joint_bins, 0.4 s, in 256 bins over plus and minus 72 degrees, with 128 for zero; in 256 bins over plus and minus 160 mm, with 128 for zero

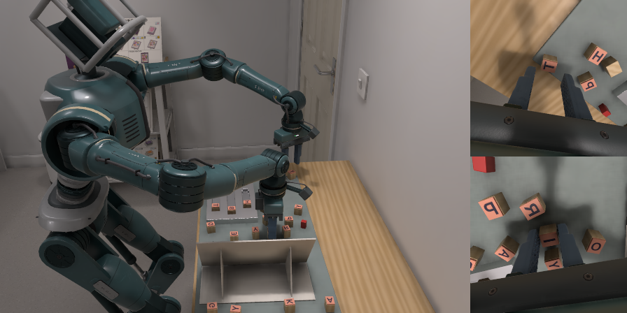R joints 91 42 -106 92 -89 75 54, 495 -213 33, -1 0 -100, -8 -100 0, 26. L joints 99 8 -120 53 -65 73 -24, 595 88 70, 1 0 -100, -89 -46 -1, 36. Torso joints 342. Base. Camera 373 -1108 751, 3 88 -48, 100 -5 -3

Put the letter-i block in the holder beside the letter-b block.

129 128 128 129 128 129 126 0 128 128 128 128 128 128 128 83 128 128 128 128
